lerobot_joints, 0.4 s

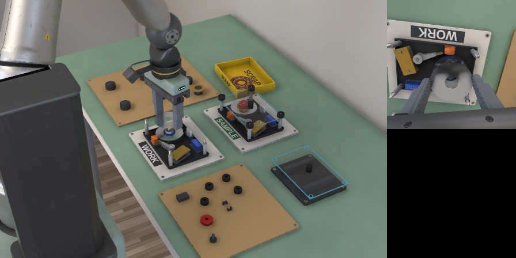R joints 38 30 -27 126 28 29 -7, 234 -351 869, 0 0 -100, 98 19 0, 63. Torso joints 528. Base. Camera -770 94 1657, 71 -36 -60, -46 -89 -2
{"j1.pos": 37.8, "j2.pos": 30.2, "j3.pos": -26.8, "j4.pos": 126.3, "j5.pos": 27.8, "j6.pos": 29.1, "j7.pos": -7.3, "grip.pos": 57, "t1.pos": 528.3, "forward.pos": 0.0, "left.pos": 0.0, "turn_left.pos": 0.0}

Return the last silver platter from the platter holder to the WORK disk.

{"j1.pos": 39.1, "j2.pos": 31.7, "j3.pos": -25.6, "j4.pos": 126.4, "j5.pos": 28.9, "j6.pos": 27.5, "j7.pos": -8.5, "grip.pos": 50, "t1.pos": 528.3, "forward.pos": 0.0, "left.pos": 0.0, "turn_left.pos": 0.0}
